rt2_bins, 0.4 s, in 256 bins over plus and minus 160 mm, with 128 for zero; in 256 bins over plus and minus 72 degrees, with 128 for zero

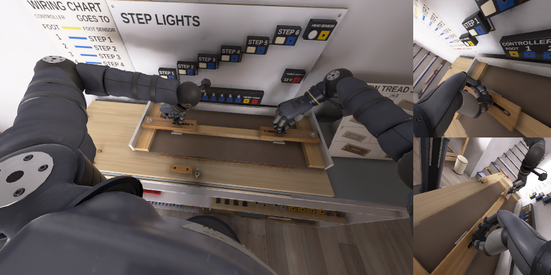R 586 -76 980, 0 0 -100, -58 81 0, 16, tips 15 29 125, 24 59 126, 7 59 126, -10 40 66, -21 39 59. L 444 329 978, 0 0 -100, -25 -97 0, 13, tips 15 -31 124, 25 -57 126, 6 -61 125, -10 -40 62, -21 -39 57. Base. Head 26 56. Camera 114 32 1469, 50 25 -83, 44 -90 0

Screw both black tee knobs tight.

0 128 129 127 128 128 103 255 130 143 123 127 121 125 127 121 124 128 128 124 128 128 126 128 129 128 128 128 100 255 129 122 126 127 131 127 128 131 127 128 128 126 128 128 126 128 128 128 128 128
